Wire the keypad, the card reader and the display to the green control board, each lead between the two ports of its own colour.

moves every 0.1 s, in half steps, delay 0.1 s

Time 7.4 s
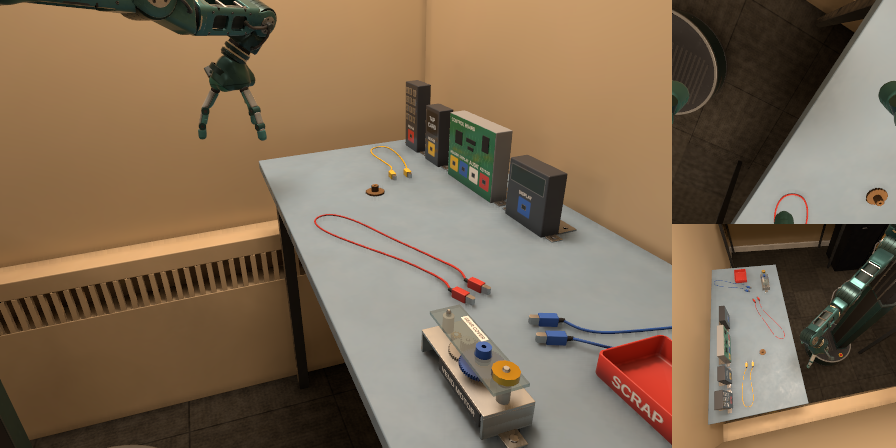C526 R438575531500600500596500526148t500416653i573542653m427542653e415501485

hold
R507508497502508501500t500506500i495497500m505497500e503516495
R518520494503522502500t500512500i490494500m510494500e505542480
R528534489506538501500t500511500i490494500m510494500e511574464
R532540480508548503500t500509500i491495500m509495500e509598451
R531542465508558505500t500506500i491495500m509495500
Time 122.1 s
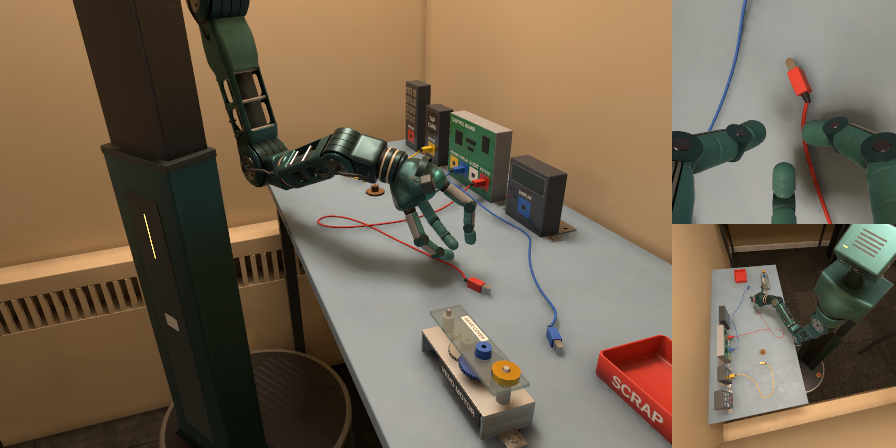C526 R542603429553580473425560528032t500475652i521512652m479512652e457585497

R497504467508506495500
R498502485
R499500494500502500500
hold
hold
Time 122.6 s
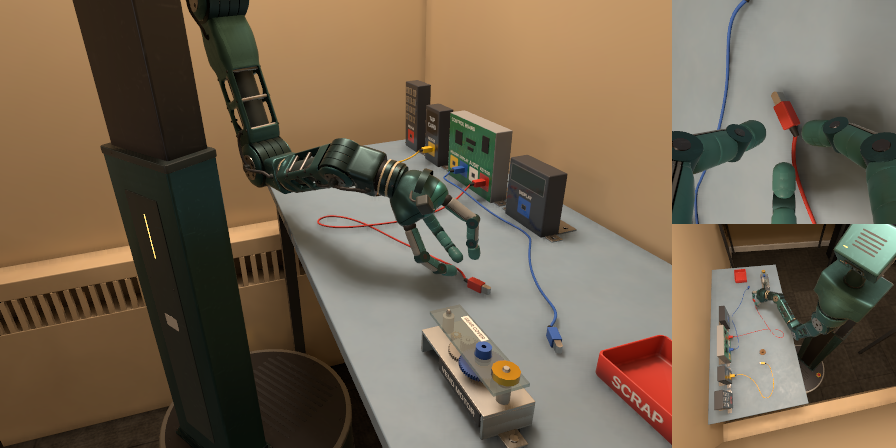C526 R542604424555580475428560534032t500475652i521512652m479512652e458584495

R516510493t500502500i498499500m502499500
R530520486500498500500t500502499i496498499m503498499
R528526485t500501500i498499500m501499500
R517528492500498500500t500502499i497498499m502499499
R507524497t500505499i494497498m506497498
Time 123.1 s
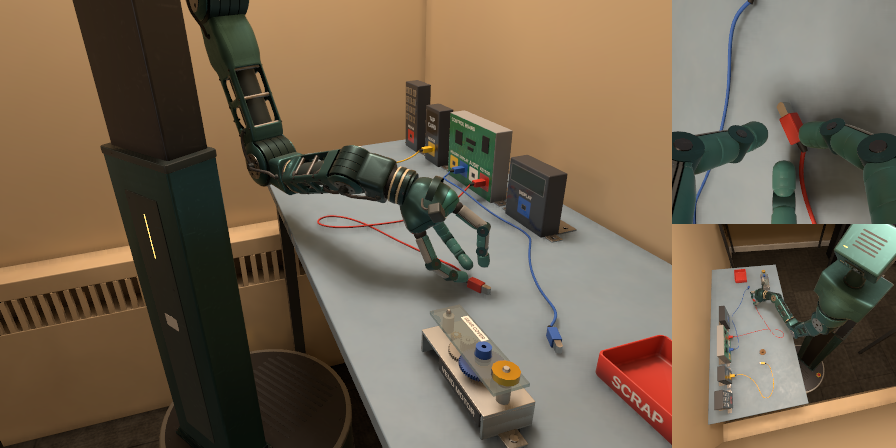C526 R546608421555580475427560533028t500477652i519511652m481511652e461582492

R500518500t500499500i499500500m500500501
R499510502t500502500i497498499m503498499
R500506500t500498501i504502501m497502501
Rt500499501
Rt500501501i500500501m500500501
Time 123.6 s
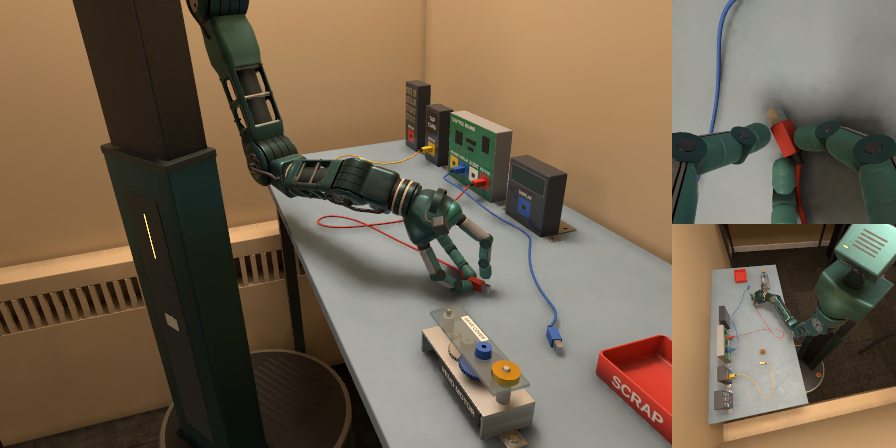C526 R547612421555580475427560533023t500479652i517510651m483510651e461582492

Rt500504500i498499501m502499501
Rt500505500
Rt500505500i497498500m503498500
Rt500504500i496498500m504498500
Rt500505500i496498500m504498500
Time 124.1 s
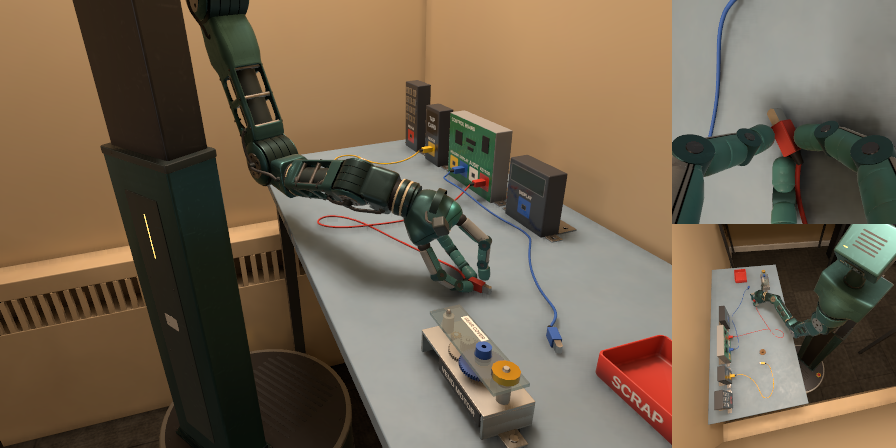C526 R547612421555580475427560533017t500484652i515508652m485509652e461582492

Rt500505500i501500500m504498500
Rt500502499i497498499m503498499
Rt500505497i491495496m508495496
Rt500506497
R500500500
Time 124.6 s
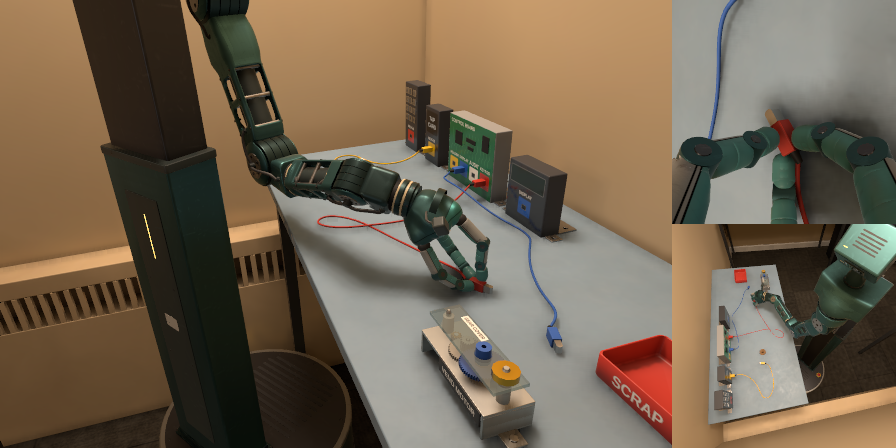C526 R547612421555580475427560533011t500488652i513507652m487507653e461582492

R500496500
R500488500
R500474500i491495496m509495496
R500464500
R500464500t500503498i491495495m509495495
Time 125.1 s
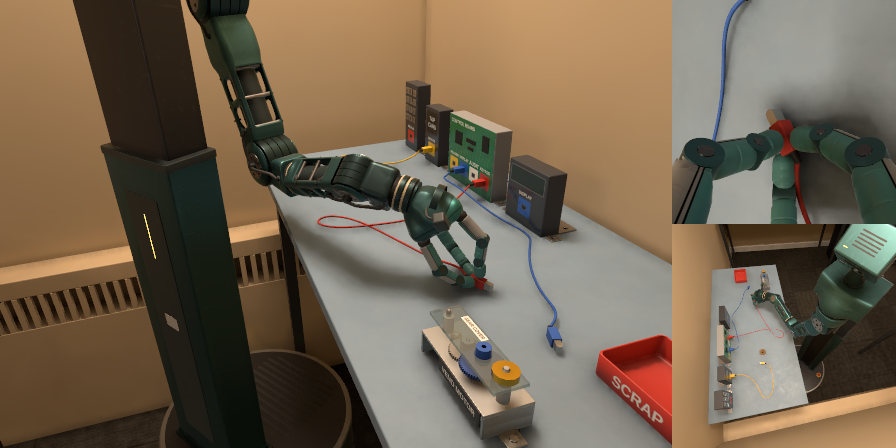C526 R547609421555580475427560533009t500490651i513507653m487507653e461582492

R500470500
R500482500t500503499i490494495m510494495
Rt500503499
hold
hold
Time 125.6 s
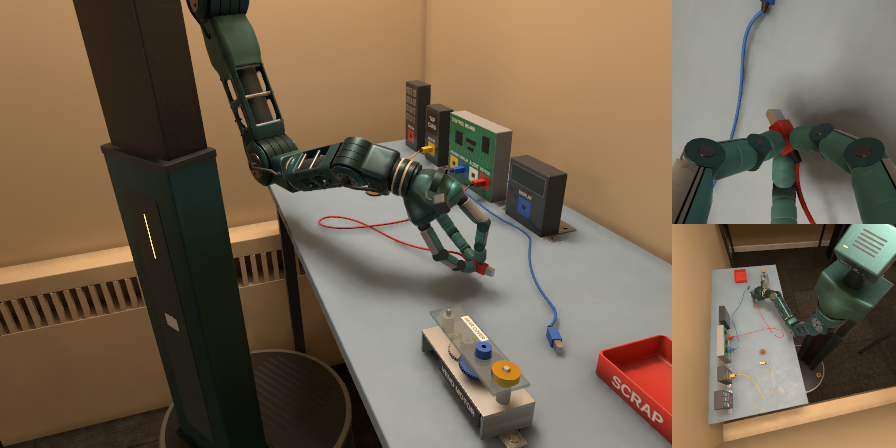C526 R547603421555580475427560533008t500491650i512507653m487507653e462582491

R494498506494500501500t500504498i489494494m511494494
R487496513487502501500
R478494520480502502500
R474494524476502501500
R469492528471504501500
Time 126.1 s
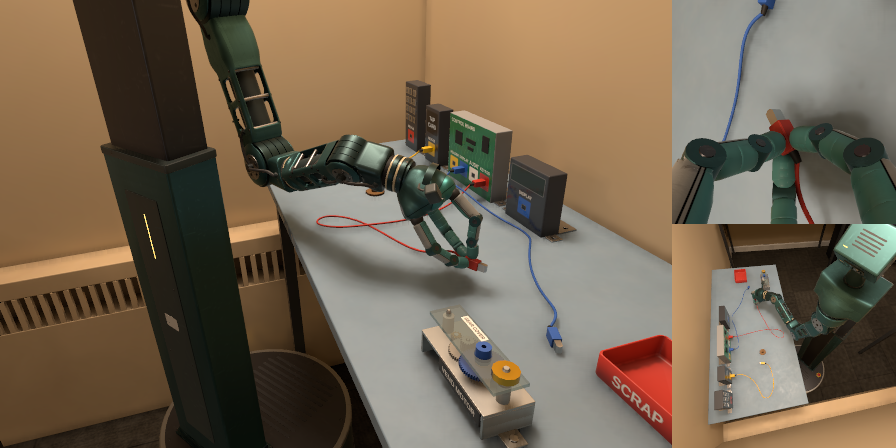C526 R543602424554577465427563526008t500492650i512507653m487507653e457585497

R467492531467504503500
R463490533467504503500
R463490533467504503500
R465490530470504503500
R470490526475504503500
